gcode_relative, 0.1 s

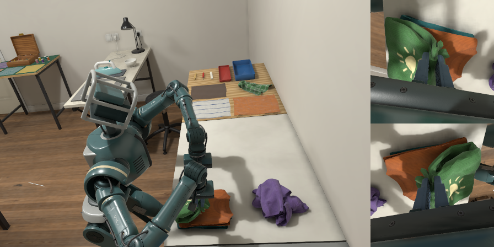R 388 -236 128, -6 26 -96, -100 -5 4, 9. L 384 -112 127, -5 -11 -99, 100 5 -6, 13. Base. Camera 503 -1007 950, -13 85 -51, 99 7 -14

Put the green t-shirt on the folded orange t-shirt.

T1 G91 G1 X4.7 Y-0.4 Z-6.7 A0.0 B0.0 C0.0 S5.7
T2 G91 G1 X3.7 Y0.2 Z-7.3 A-0.2 B-0.5 C-0.3 S8.0
